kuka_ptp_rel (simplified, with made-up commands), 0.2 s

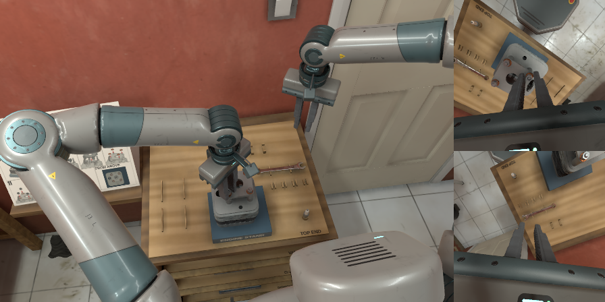R joints 133 20 -126 98 -50 71 89, 584 -102 285, 0 0 -100, 52 85 0, 22. L joints 122 34 -106 129 -67 77 130, 435 127 234, 0 0 -100, -67 74 0, 20. Torso joints 634. Base. Camera -5 151 1017, 59 -4 -81, -12 -99 -4

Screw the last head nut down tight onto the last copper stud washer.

L: PTP_REL {A1 -0.05, A2 0.04, A3 0.08, A4 0.00, A5 -0.04, A6 0.00, A7 1.63}
